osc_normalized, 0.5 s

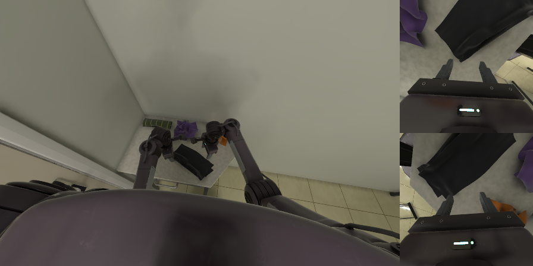R 445 25 866, -6 12 -99, 88 47 0, 63. L 399 215 866, 2 -3 -100, -92 -39 -1, 64. Base. Head 9 57. Camera 124 12 1563, 53 8 -84, 15 -99 0

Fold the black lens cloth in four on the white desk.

[0.066, 0.160, -0.029, 0.003, 0.002, 0.520, -0.15, -0.096, -0.196, -0.031, -0.078, -0.045, 0.433, -0.16, 0.000, 0.000, 0.000, 0.000, 0.000]
